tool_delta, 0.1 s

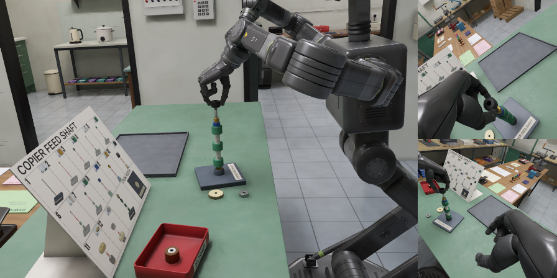R 104 203 1389, 14 91 -40, -95 0 -32, 26, tips 15 18 124, 15 75 125, 6 44 74, -10 40 66, -21 39 59. L 3 289 1073, 4 98 17, 98 0 -21, 12, tips 15 -28 124, 16 -65 125, 6 -45 62, -10 -42 56, -22 -42 51. Base. Camera 540, -2 35 94, 100 6 0

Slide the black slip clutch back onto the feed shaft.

R500500500500500500501t500500500i500500500m500500500r500500500l500500500 L498500508500500500488t501487496i502512497m500500500r500500501l500500500 B500500500
